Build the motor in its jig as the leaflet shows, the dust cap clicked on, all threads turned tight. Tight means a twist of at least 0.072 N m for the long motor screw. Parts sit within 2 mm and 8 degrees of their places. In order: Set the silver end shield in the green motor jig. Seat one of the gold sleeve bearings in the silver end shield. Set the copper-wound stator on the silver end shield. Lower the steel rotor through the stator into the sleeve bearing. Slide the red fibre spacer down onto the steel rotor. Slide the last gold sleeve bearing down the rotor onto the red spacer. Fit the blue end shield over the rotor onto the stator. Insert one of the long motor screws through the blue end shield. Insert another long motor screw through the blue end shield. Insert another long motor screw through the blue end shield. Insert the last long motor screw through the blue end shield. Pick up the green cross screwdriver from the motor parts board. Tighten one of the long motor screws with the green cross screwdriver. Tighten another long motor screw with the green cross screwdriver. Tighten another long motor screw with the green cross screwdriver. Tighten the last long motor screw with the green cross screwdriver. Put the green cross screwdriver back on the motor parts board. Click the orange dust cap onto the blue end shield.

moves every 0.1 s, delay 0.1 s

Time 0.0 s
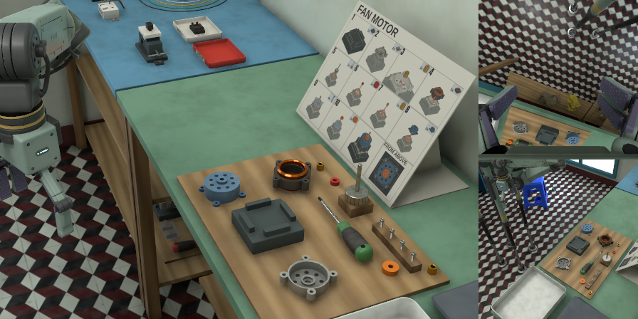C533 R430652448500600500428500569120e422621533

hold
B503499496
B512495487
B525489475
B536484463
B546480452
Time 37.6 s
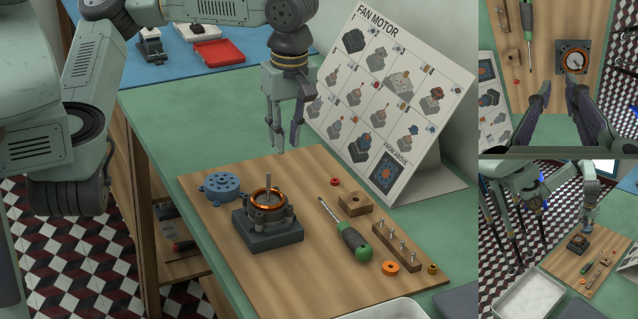C533 R523668524500600499408499462026e441623561

R534529534
R534530535
R534530535
R533531533
R531532531
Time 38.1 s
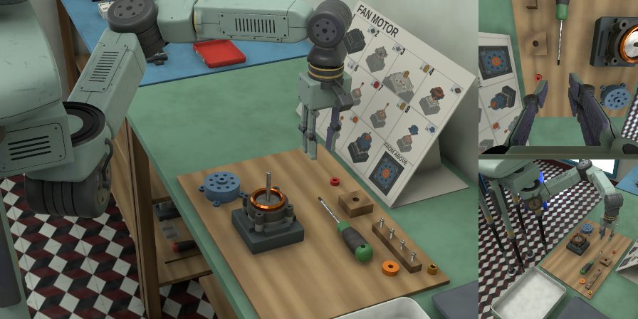C533 R539682541500600499408499462034e452632563

R524532525
R514529514
R506520505
R502510502
hold
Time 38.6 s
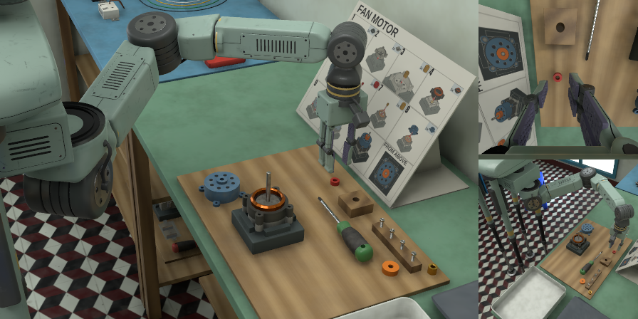C533 R550697551500600500408500462034e460640564

hold
hold
R501507500
R501514500
R501518500
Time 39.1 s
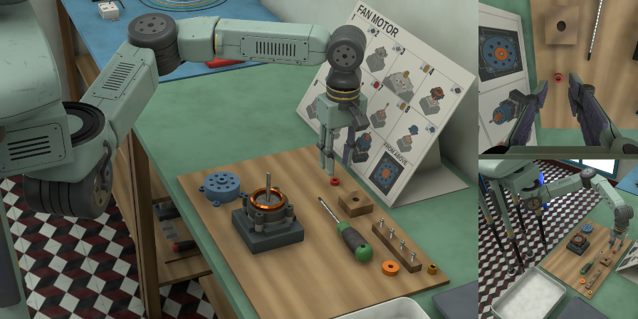C533 R550699551500600500408500462034e460641564

R500518500500499500500
R500515500
R500512500
R500507500
hold
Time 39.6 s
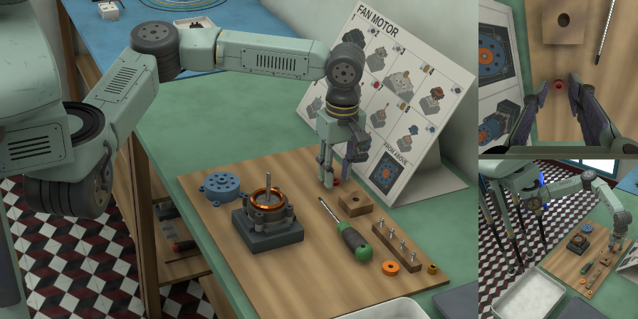C533 R550707551500600500408500461034e460645565

hold
R500500500500500500478
hold
hold
hold
hold
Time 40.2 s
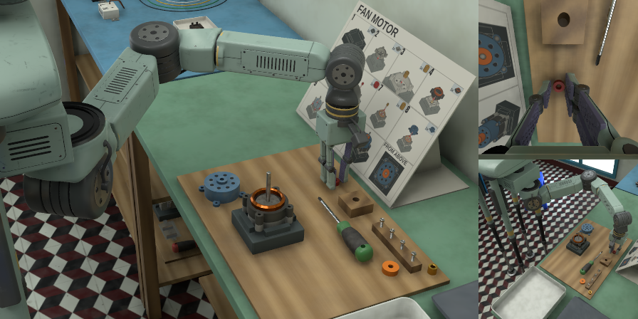C533 R550707551500600500408500461019e460645565

hold
hold
R500500500500500500495
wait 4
R498489499
R496478496
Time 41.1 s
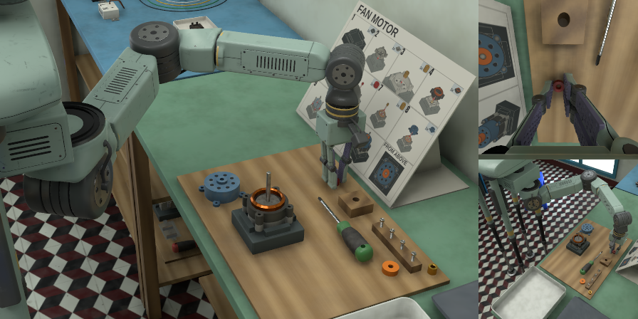C533 R550707551500600500408500461016e460645565

R489469489
R482467480
R476468474
R473470471
R472472471
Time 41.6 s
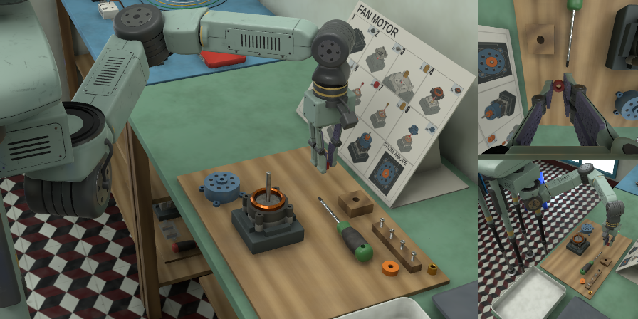C533 R541691542501600500408501461016e454636564

R472471470500501501500
R473471470
R472471470
R472472470
R472472471
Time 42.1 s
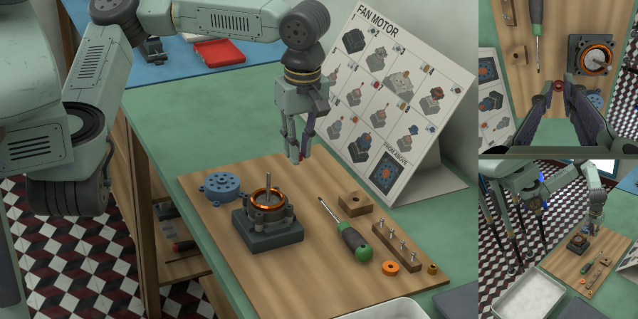C533 R526675526501600501408501462016e445627563

R473473471
R475479473
R482495480
R491509490
R497510496
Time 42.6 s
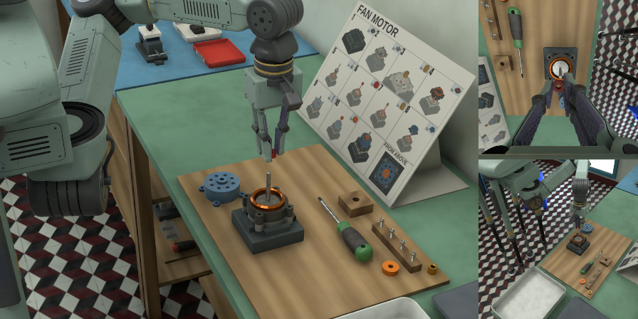C533 R514666513500600501408501462016e439620560

hold
hold
R500500500
R500502500
R500508500
R500514500499500500500
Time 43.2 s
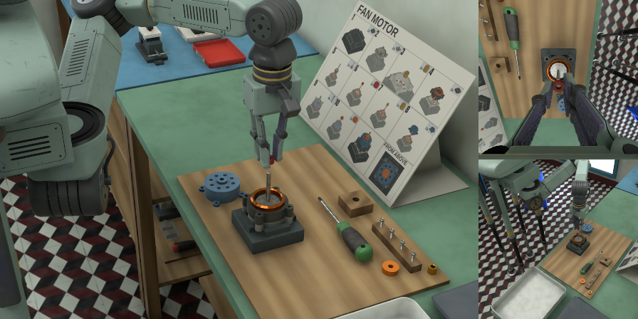C533 R514668512500600500408500462016e439621561

R501515500
R500514500
R500515500
R500517500
R500522500
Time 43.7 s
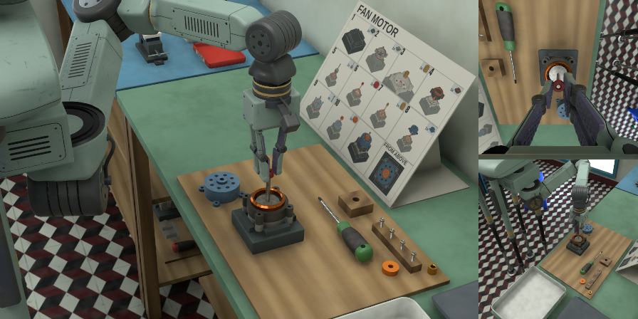C533 R514675512500600500408500462016e439624562

R500524500
R500520500
R500515500
R500509500
R500503500
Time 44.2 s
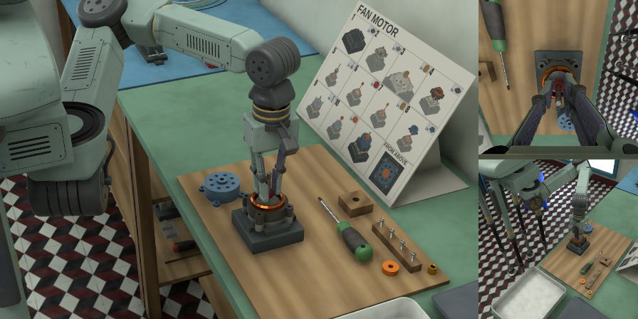C533 R514687512500600500408500462016e439629564

hold
hold
R500500500500500500513
hold
hold
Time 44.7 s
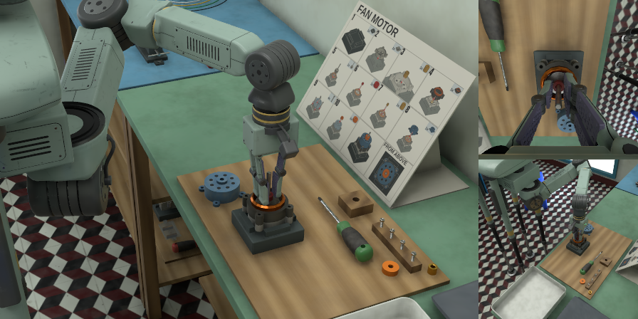C533 R514688512500600500408500462020e439629564

hold
hold
hold
R500494500
R500481500
R500467500
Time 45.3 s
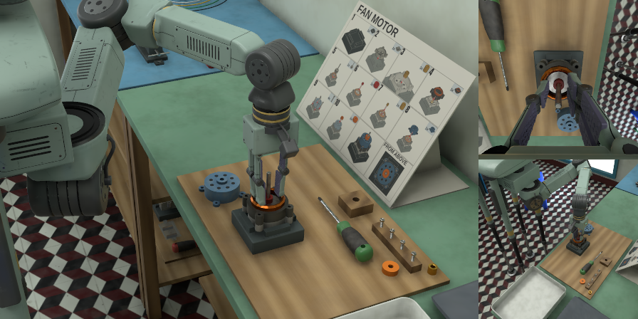C533 R514687512500600500408500462030e439629564

R500455500
R504452499500494500500e505482491
R512460495500484500500e515486492
R520475492500475500503e525493494
R524494491500469501500e529500496
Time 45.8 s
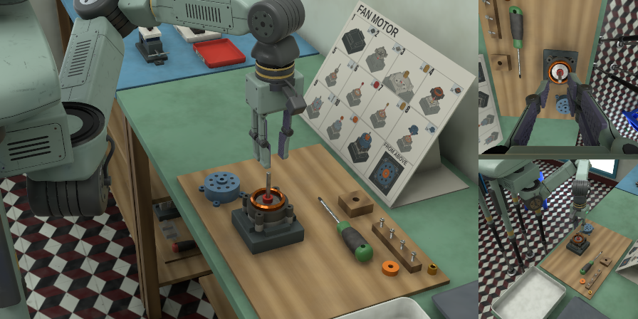C533 R516665511501600500412500452030e441621560

R525507491500466501500e531506497
R525511490500466500500e528504496
R526511490501465499500e528506496
R525511490501466500500e525501493
R525512490500466500500e525504493
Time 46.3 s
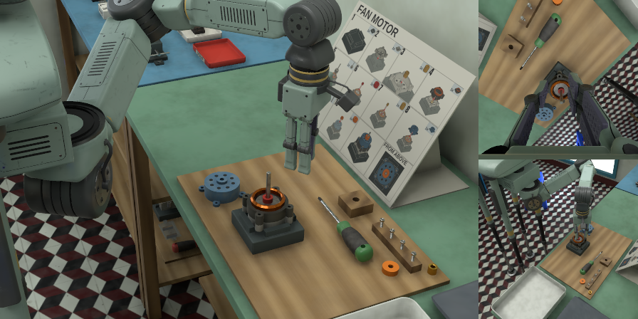C533 R529667506500600500456500410033e457622558

R526511490500465499500e525506493
R525511490500466499500e523504492
R525510490500466499500e525508492
R526510490500466499500e524506491
R526511490500466500500e521499488
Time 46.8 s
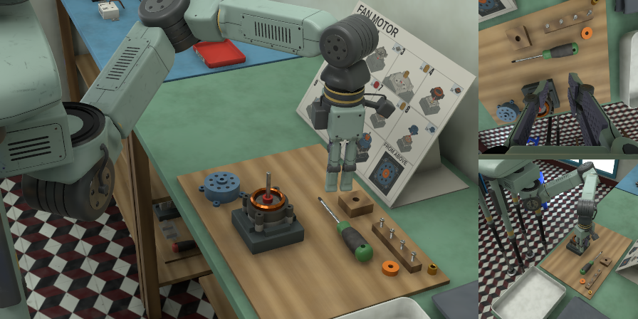C533 R543673501500600500519500402033e471625554

R525511490500466500500e521503489
R524511490500466499500e523510490
R525511490500466499500e521507489
R525511490500466500500
R525510490500465500500
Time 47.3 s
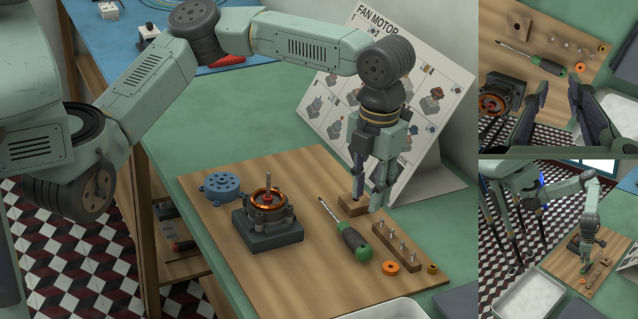C533 R557679495500600500573500432033e483628547

R526511490500465499500
R525511490500466499500e520508486
R525511490500466500500e522514486
R525511490500466500500e521511484
R525510490501467499500e518505482
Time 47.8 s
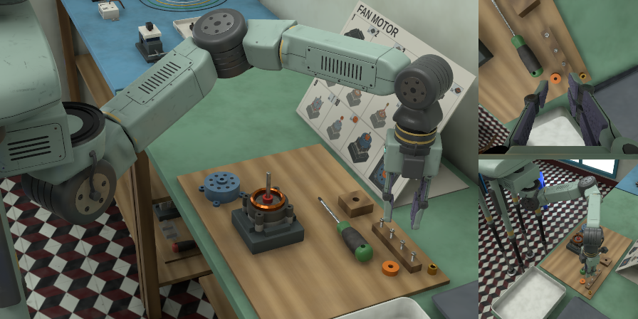C533 R571685490499600499600501491033e495630539

R524512490501467499500
R525515490500466499500
R520518492500473500500
R512521495500484500500
R505518498500492499500
